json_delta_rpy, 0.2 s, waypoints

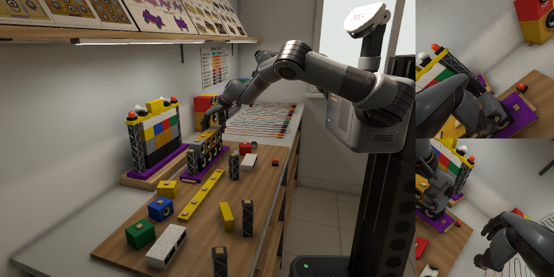R 452 -342 226, 0 0 -100, 95 -32 0, 43, tips 17 17 124, 26 76 125, 6 77 125, -15 77 121. L 601 -184 144, 0 0 -100, -94 34 0, 55, tips 17 -10 124, 27 -82 125, 6 -82 125, -16 -83 121. Base. Camera 539 950 508, 8 -94 -34, -100 -7 -5

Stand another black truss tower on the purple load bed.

{"right": {"position": {"x": -0.4, "y": 0.8, "z": -0.4}, "rotation": {"roll": 0.6, "pitch": -0.4, "yaw": -0.6}, "grip": 0.44, "thumb": {"thumb_x": 0.1, "thumb_y": 0.4, "thumb_z": 0.0}, "index": {"index_x": 0.0, "index_y": 0.6, "index_z": 0.0}, "middle": {"middle_x": 0.0, "middle_y": -0.1, "middle_z": 0.3}, "ring": {"ring_x": -0.4, "ring_y": -0.2, "ring_z": 0.0}}, "left": {"position": {"x": -0.7, "y": 10.0, "z": 20.0}, "rotation": {"roll": -0.3, "pitch": -0.4, "yaw": 0.5}, "grip": 0.67, "thumb": {"thumb_x": 0.0, "thumb_y": 3.5, "thumb_z": 0.0}, "index": {"index_x": 0.7, "index_y": -3.7, "index_z": 0.0}, "middle": {"middle_x": 0.0, "middle_y": -4.8, "middle_z": 0.0}, "ring": {"ring_x": -0.7, "ring_y": -3.2, "ring_z": 0.0}}, "base": {"forward": -0.2, "left": 0.0, "turn_left": 0.0}}
